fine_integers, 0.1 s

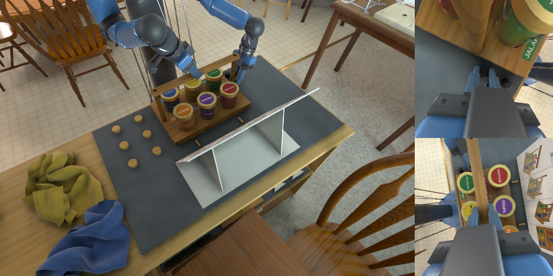R 420 -39 202, 1 50 -87, 100 0 1, 23. L 384 174 28, 11 -41 -91, -96 -27 0, 21. Base. Camera 974 -312 723, -48 26 -84, 53 85 -4
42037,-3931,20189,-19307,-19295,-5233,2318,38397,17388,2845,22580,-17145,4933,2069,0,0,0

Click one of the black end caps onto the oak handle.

42046,-3931,20038,-19313,-19283,-5248,0,38367,17347,3130,22586,-17149,4933,0,13,14,2
